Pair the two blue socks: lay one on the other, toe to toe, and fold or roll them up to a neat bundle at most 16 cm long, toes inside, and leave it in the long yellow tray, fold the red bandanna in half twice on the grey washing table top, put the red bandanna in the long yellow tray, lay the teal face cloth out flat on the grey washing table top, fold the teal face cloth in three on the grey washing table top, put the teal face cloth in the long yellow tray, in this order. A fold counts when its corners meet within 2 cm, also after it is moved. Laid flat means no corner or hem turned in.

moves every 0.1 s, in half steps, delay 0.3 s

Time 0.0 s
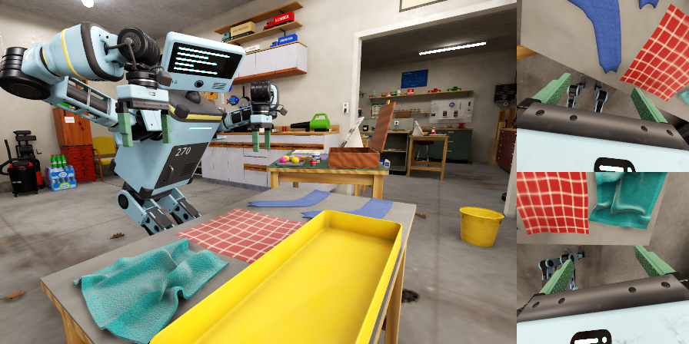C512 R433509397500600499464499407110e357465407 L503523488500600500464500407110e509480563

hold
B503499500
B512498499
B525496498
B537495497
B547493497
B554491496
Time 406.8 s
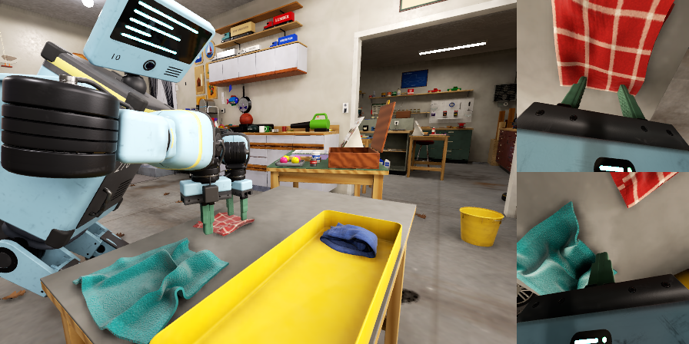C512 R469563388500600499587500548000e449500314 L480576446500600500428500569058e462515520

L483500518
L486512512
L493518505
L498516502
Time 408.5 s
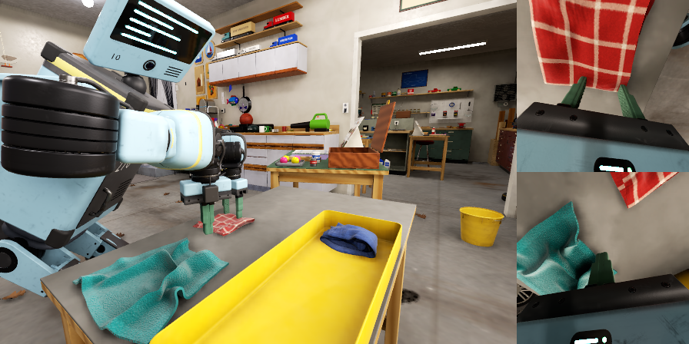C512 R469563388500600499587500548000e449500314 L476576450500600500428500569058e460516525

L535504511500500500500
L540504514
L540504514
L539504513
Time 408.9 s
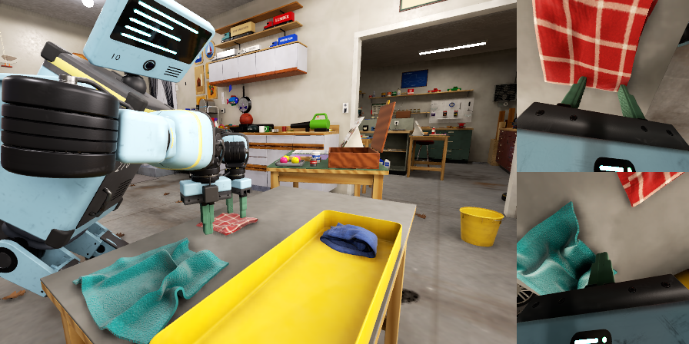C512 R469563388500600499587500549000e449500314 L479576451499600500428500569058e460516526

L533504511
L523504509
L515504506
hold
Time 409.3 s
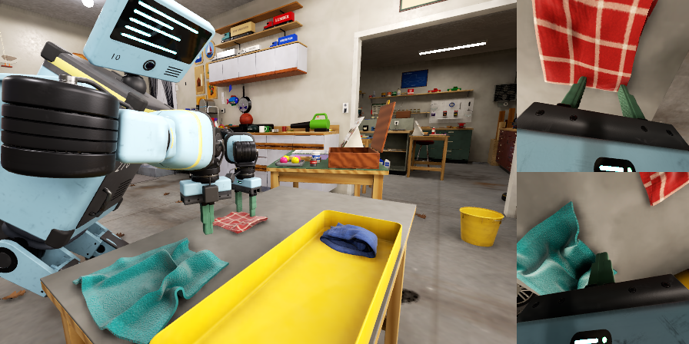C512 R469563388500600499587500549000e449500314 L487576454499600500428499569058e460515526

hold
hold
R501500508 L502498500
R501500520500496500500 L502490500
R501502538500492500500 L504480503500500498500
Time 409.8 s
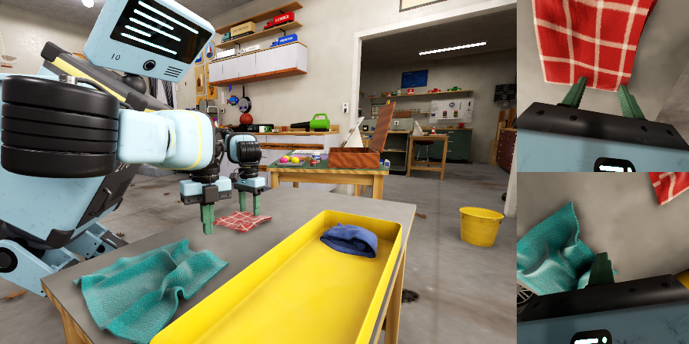C512 R469563388500600499587500549000e449500314 L490576455499600500428500569058e461515526

R499502552500490500500 L503474505
R493504564500488500500 L507476507
R488506571500484500500e554504562 L510482512
R482510574500482502500e555502572 L514490516
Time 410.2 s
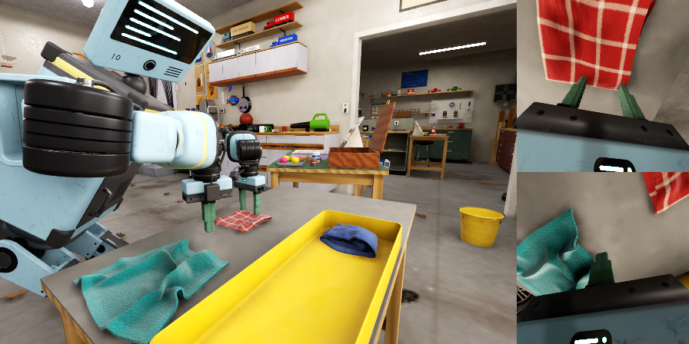C512 R469563392500600500586500551000e453501318 L490574455500600500428500569058e461514526

R477510576500480502500 L513494520
R475512575500480500500 L513498520
R478514572500480500500 L514502518
R482518558500484502500 L510510514
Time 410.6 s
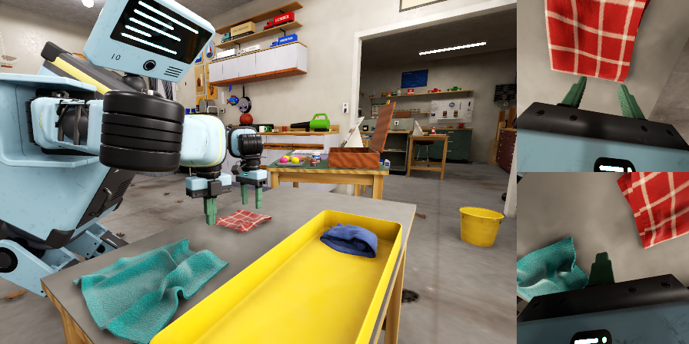C512 R466564407499600499580501560000e465502331 L492570458500600500428500569058e461512528

R488520543500488502500 L507518509
R492516525500492500500 L504518503
R496512512500494500500 L502514500
R499508504
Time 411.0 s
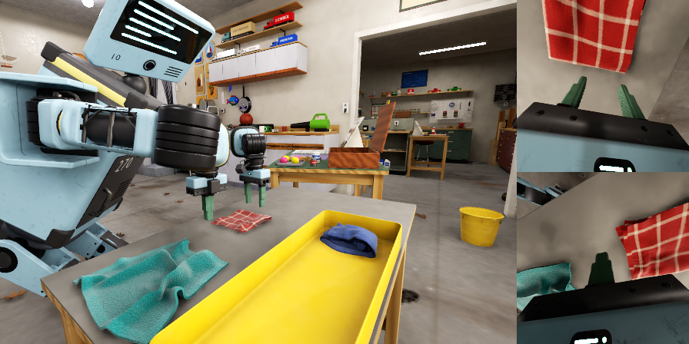C512 R461568423499600498570502571000e473505348 L495570461500600500428500569058e460512530

R500504502 L500504500
hold
hold
hold
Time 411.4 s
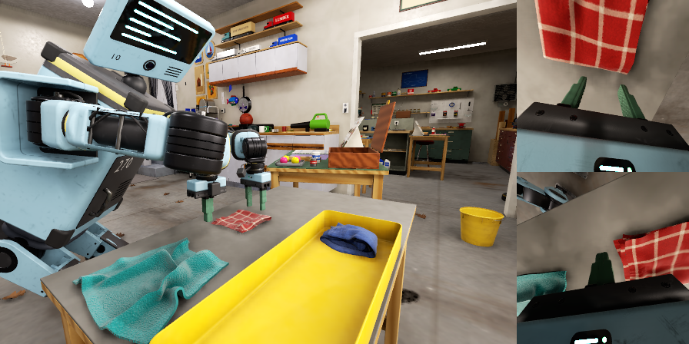C512 R460570426499600498567502574000e474507352 L495573462500600500428500569058e460513530

R499502504 L498502498
R499506508500498500500 L495504495
R498512512500496500500 L493506493
R498516516500496500500 L491508491
R498516514502496500500 L491510491
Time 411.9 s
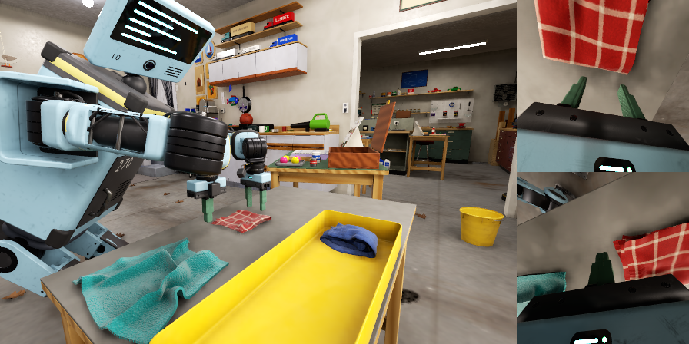C512 R460571427499600498567502574000e474508352 L495574462500600500428500569058e460514530

R499514508 L493510493
R499512504 L497506495
R500508502 L498504498
hold
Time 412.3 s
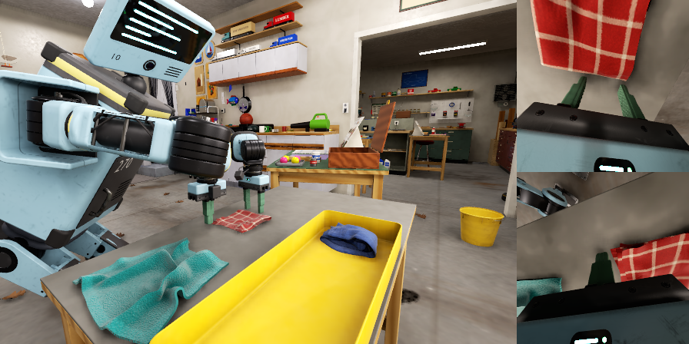C512 R460574430498600499565502576000e475510355 L493576460500600500428500569058e460515529

hold
hold
hold
R500502500 L500502500
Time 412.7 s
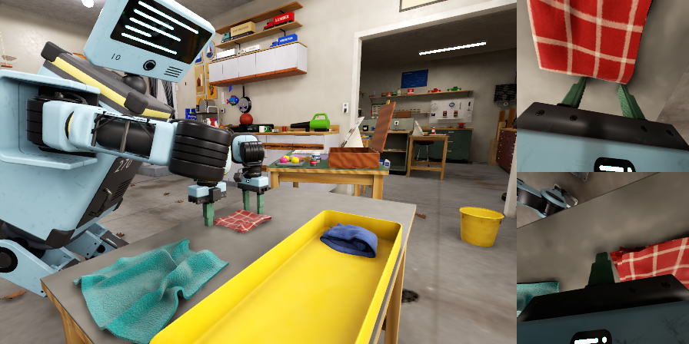C512 R460575430498600499565502576000e475511356 L493577459500600500428500569058e460515528

hold
R500504500 L500504500
hold
R502504502
R503504505
R505502507
R507502511
R507502511 L500502500
R507502509
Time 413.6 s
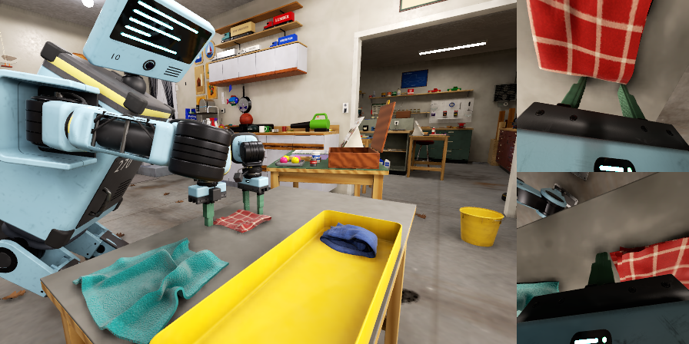C512 R460575430498600499565502576000e475511356 L493577459500600500428500569058e460515528

R507502509
R505502509 L500504500
R505502507
R505502507
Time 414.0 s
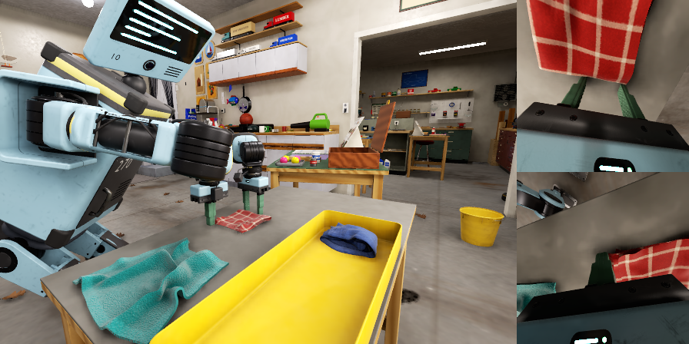C512 R461575432498600499565502576000e475511357 L493577459500600500428500569058e460515528

L500502500
R503504505
R501502504500500498500
L500504500
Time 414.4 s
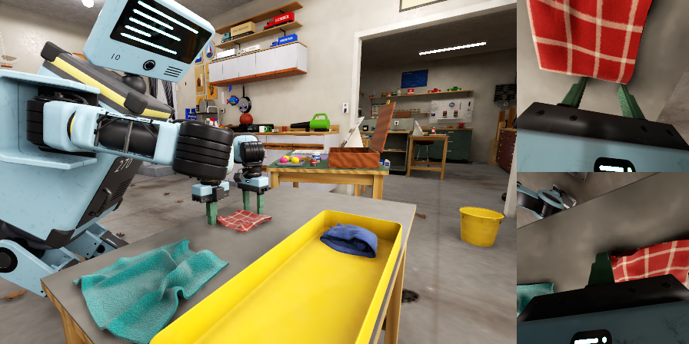C512 R462575433498600499565502576000e475511358 L493577459500600500428500569058e460515528

hold
hold
R500496500 L500496500
R500488498 L500488500
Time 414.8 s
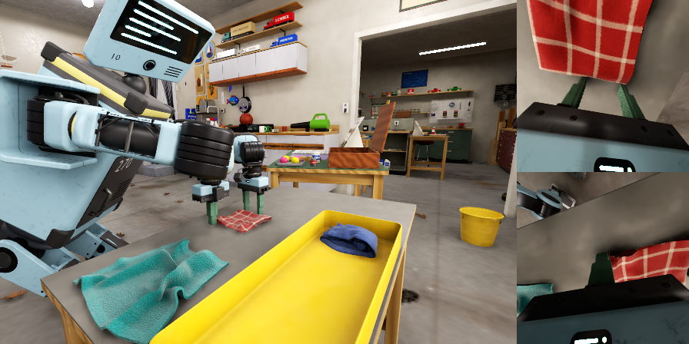C512 R462575434499600499565502576000e476511359 L493577459500600500428500569058e460515528

R499474494502502500500 L502476502498500498500
R498466486502504500500 L500466502500498498495
R501468466502510498500 L496462497500488498500
R506472444500514498500 L491466493503476496487
R509476420500520500500 L482470487505456493500
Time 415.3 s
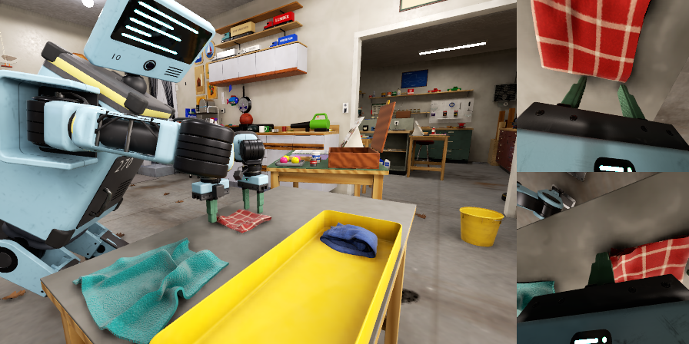C512 R462573433499600499565501576000e476509358 L493574460500600500428500569058e460514529

R512480403500524502500 L474474480506438489487
R513482395500526500500e442478393 L469478477508430487500
R512484397500526500500e434476398 L467480475508426485490e511490467
R514488397500524500500 L463484473506426483500
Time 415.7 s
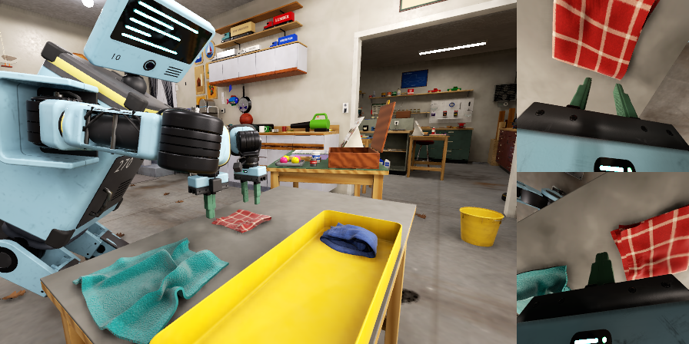C512 R463566422500600500572500569000e472506345 L491567458504600502416502555041e461511528

R518490398500520502500 L458490468505426478493e511492453
R520490402498518502500 L453500461506428473500e513484439
R519492410498518500500 L450506455507430467496e515458421
R512494431500514500500 L448510452505432464500e513432405
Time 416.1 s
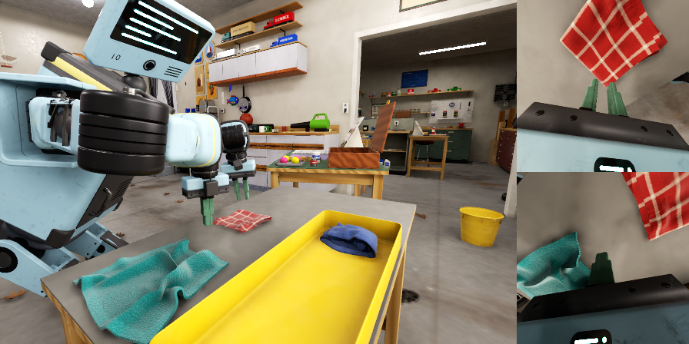C512 R466563399500600501584500554000e457502322 L484562453512599512401511504018e463510522

R508496455500508500500 L448510454505432464495e505430394
R505498478 L451514459504440468500e493456392
L460516466506454473500e487476405
L476510481504474484500e491500448
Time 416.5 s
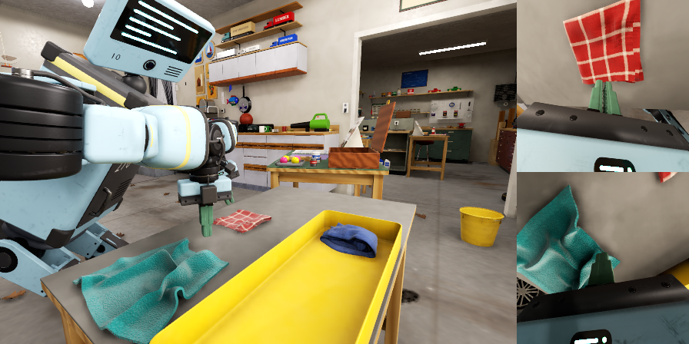C512 R470561380499600501590500543000e441499308 L473563443526593526417535456004e466501505

Le497524490
L500500500e501534508
L498508498500498498500e498544500
R500500498500502500500 L490518488505496495500e493544481
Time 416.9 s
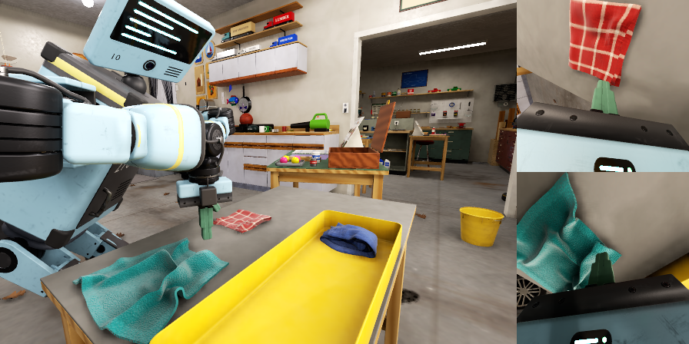C512 R470561377499600500591500542000e439499307 L465565436532586539445551434000e464496486

L488520486505496493500e490532470
L491516491505498495500e493522481
L495512495e495518491
L498506498502500498500e497510494
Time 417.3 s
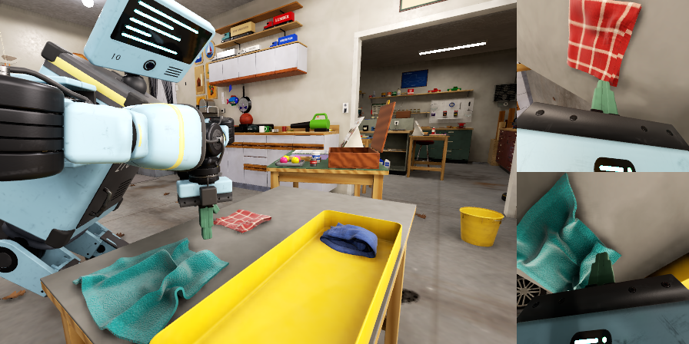C512 R470561377499600500591500541000e439499307 L464567435533585541447553434000e463504485

hold
hold
hold
L502500502495500503510
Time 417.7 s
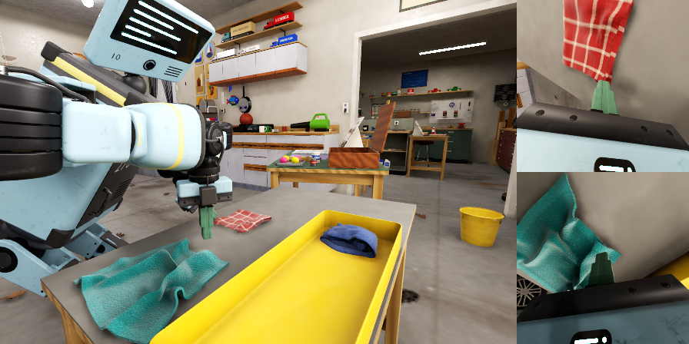C512 R470561377500600500591500541000e439499307 L463570433535583544449556435000e462508482

L503498505489500507514e509484525
L507498507482500514500e513472538
L509496507477500519509e513470550
L509498509475500521500e511486562
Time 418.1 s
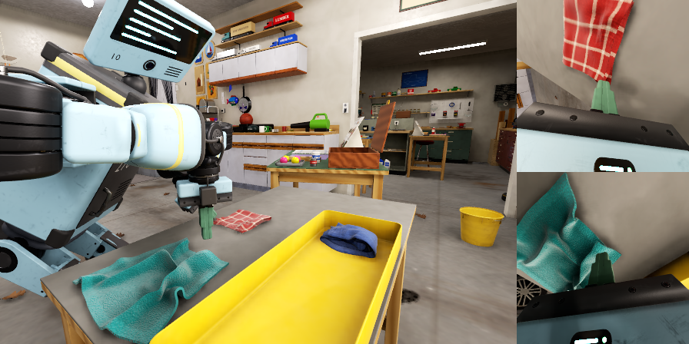C512 R470561377500600500591500541000e439499307 L463570433534583543449555434000e462508483

L507500507475500521503
L505508505477500519500
R500500500 L504514503482500516500
L500520502484500512500
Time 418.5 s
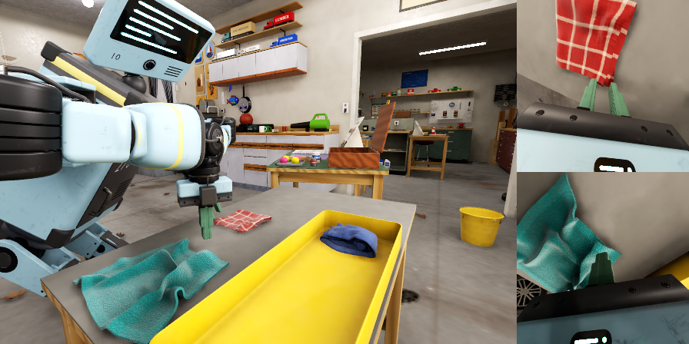C512 R470561377500600500591500541000e439499307 L464569435524593529443538427023e465503493

L500522500486500510500
L500520500491500507500
L500518498495500505500
L500512500
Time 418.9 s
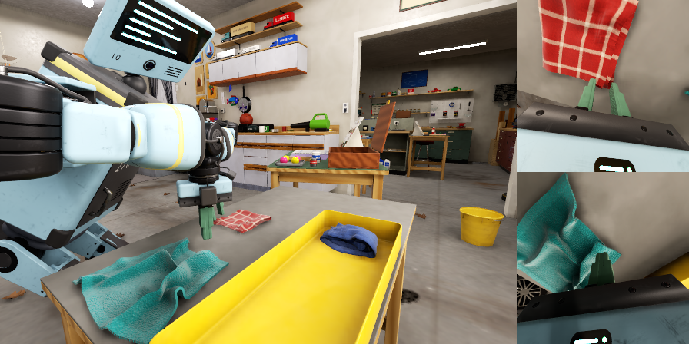C512 R470561377500600500591500541000e439499307 L465572436512598515440519422026e465507503

L500508500498500502500
L500504500498500500500
hold
hold
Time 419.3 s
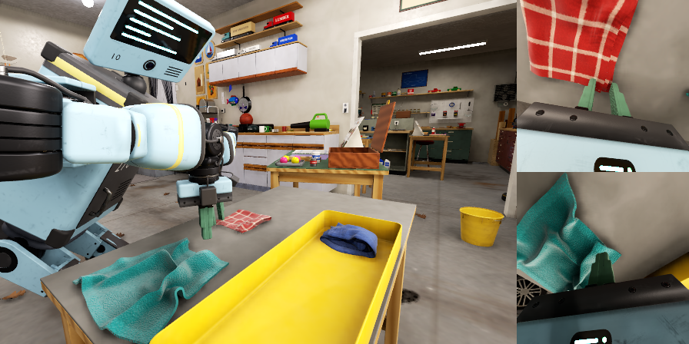C512 R470561377499600500591500541000e439499307 L465576436508599510439513422026e465510506

hold
L500502500500500500490
L500502500500500500490
L502502502500500500490
L502500502500500498492
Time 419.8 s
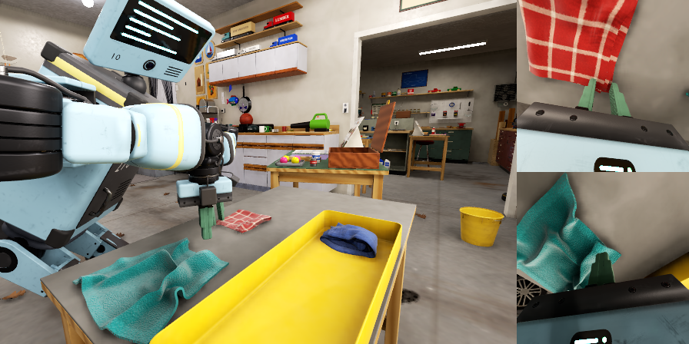C512 R470561377499600500591500541000e439499307 L465576435508599509439512422025e465511507

L500502500500500498495
L500502500502500500500
hold
hold
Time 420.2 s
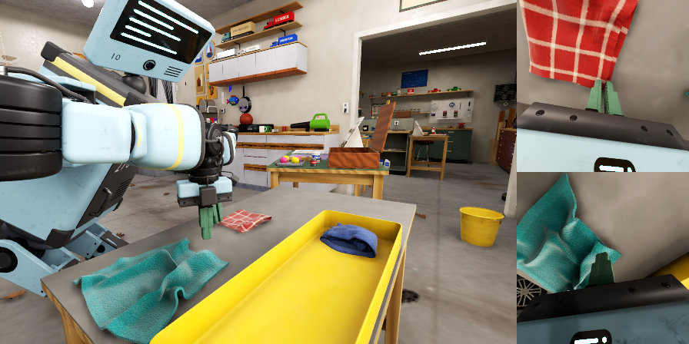C512 R470561377500600500591500541000e439499307 L465575436508599509439512422006e464511507

L502502502
L502502502500500500490
L503504505
L505504507
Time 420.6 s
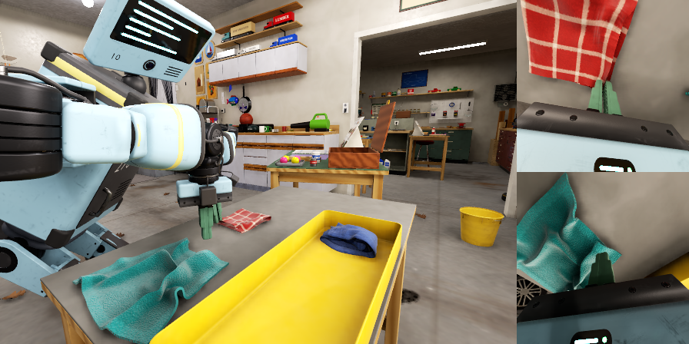C512 R470561377500600500591500541000e439499307 L465575435508599510439512422005e465510506

L505504507
L505504509
L505504509
L507504507
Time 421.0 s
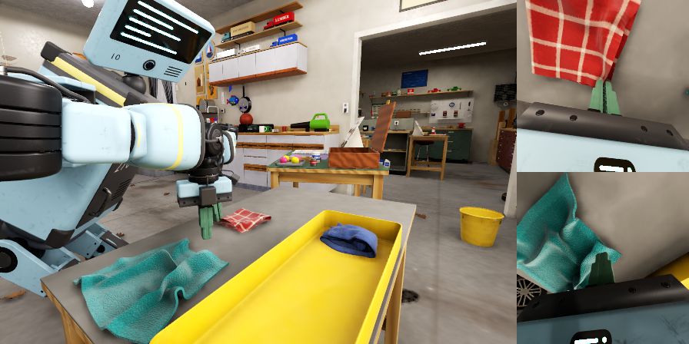C512 R470561377500600500591500541000e439499307 L465574436508599509439512422003e465510507

L505502507
L505502507
L505502507
L505502507
